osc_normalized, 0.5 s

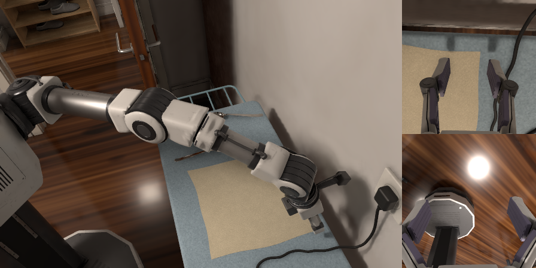R 680 -248 902, 0 0 -100, 0 -100 0, 96. L 791 388 922, 21 21 -96, 71 -71 0, 50. Camera 840 -56 1701, -42 53 -74, 85 51 -11

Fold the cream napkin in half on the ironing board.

[-0.006, 0.004, -0.012, 0.000, 0.000, 0.000, -1.00, -0.001, 0.003, -0.009, 0.000, 0.000, 0.000, -0.03]
